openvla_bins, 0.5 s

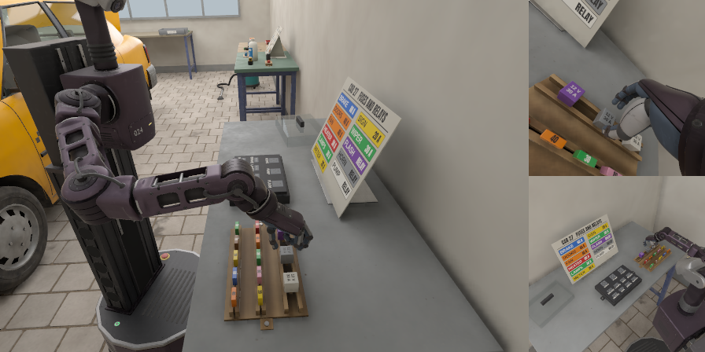R 50 147 653, 2 86 51, 100 -5 3, 40, tips 13 13 104, 20 65 105, 5 65 105, -8 33 56, -18 33 50. Base. Camera 526, -2 -86 -51

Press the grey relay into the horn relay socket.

128 139 134 128 128 128 126 128 128 128 128 128 128 128 128 128 128 128 128 128 128 128 128 128 128
